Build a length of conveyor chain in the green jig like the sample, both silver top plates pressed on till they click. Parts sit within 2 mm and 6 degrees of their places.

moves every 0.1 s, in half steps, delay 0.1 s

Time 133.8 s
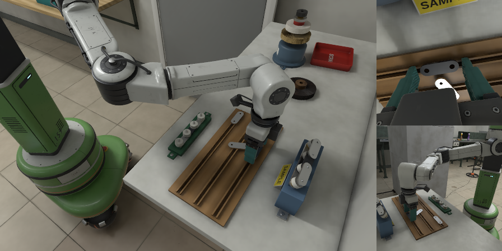C547 R539643357499600500442500418072e454579364

hold
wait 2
R500498500500500498460
R500498500500500498460
R500500500500500500460
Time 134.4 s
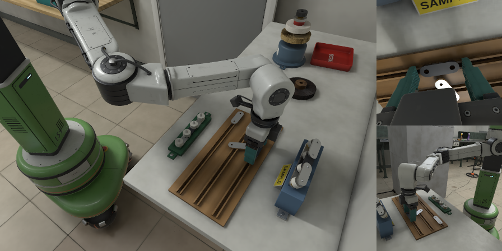C547 R539643357500600500442500418072e453579364

R500500500500500500460
R500500500500500500490e500490498
R500500500500500500490e500492498
R500500500500500500490
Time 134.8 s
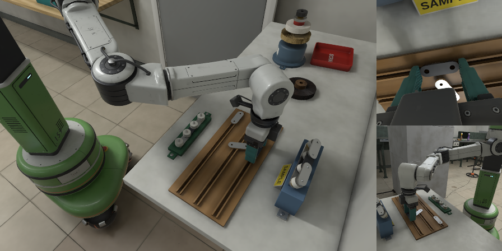C547 R539643357500600500442500418062e453579364

hold
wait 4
R498482500
R498462500
R492448502
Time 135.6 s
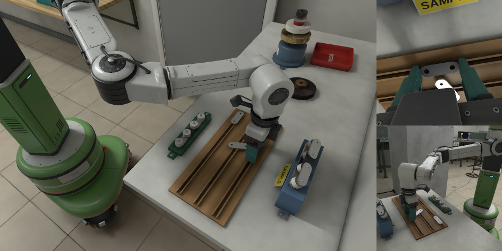C547 R539642357500600500442500418062e453578364

R480448510
R448462526500498502500
R420480540e422496468
R401492548500496500500
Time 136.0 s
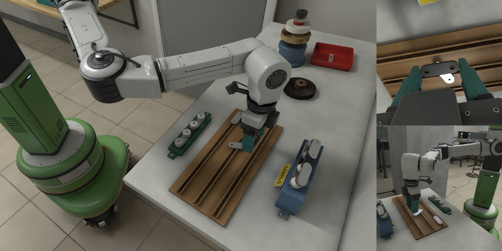C547 R532632361500600499443500418062e443575358

R395498549
R394500551502496502500e407518482
R394502553502496502500e412510487
R396502551
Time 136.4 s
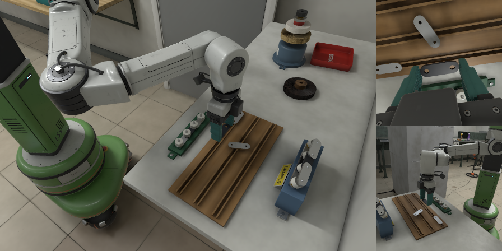C547 R510631371501600499445500417062e423577354

R403506547500498502500
R429512534
R459520520502498502500
R483516509
